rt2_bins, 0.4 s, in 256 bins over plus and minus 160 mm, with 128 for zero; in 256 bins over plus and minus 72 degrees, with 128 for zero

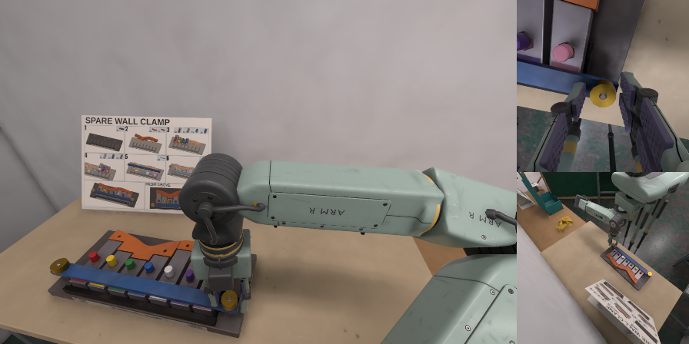R 424 146 77, -1 0 -100, 36 -93 0, 40. Base. Camera 241 28 482, 80 27 -54, 32 -95 0

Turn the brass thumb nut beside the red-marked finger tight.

0 128 128 133 128 128 128 170 128 128 128
